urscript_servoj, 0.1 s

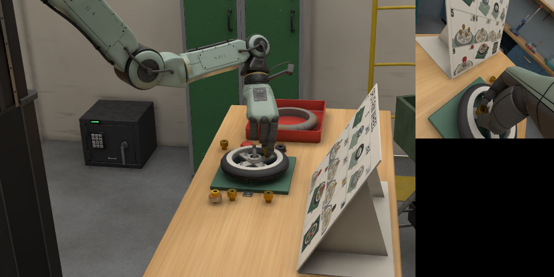R joints -59 29 63 -34 -109 113, 453 391 70, 0 -1 -100, 48 -88 0, 5, tips 16 39 148, 23 73 150, 8 54 75, -14 52 68. Torso joints 828. Camera 1049 -1080 804, -42 81 -41, 89 45 -5
servoj([-1.0265, 0.5076, 1.0985, -0.5878, -1.9095, 1.9796])
rq_move(243)
set_thumb([0.016, 0.039, 0.148])
set_index([0.023, 0.073, 0.150])
set_middle([0.008, 0.054, 0.075])
set_ring([-0.014, 0.052, 0.068])
set_torso([0.828])

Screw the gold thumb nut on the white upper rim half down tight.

servoj([-1.0268, 0.5049, 1.1039, -0.5874, -1.9118, 1.9792])
rq_move(246)
set_thumb([0.014, 0.039, 0.148])
set_index([0.022, 0.073, 0.150])
set_ring([-0.013, 0.052, 0.068])
